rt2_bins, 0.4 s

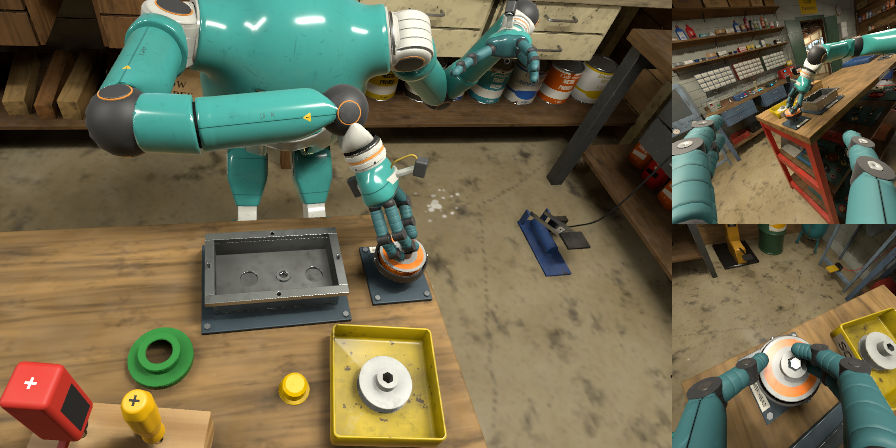R 529 140 85, 45 49 -75, 86 -47 21, 32, tips 0 -26 145, 12 16 144, -12 31 147. L 216 375 198, 81 -58 -7, -56 -74 -37, 126, tips 0 75 145, 12 -74 147, -12 -74 147. Base. Camera 958 -128 665, -62 20 -76, 17 98 13

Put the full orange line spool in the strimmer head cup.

0 127 128 128 128 128 128 188 128 117 131 128 129 128 128 141 131 128 128 128 128 128 128 0 128 128 128 128 128 128 128 128 128 128 128 128
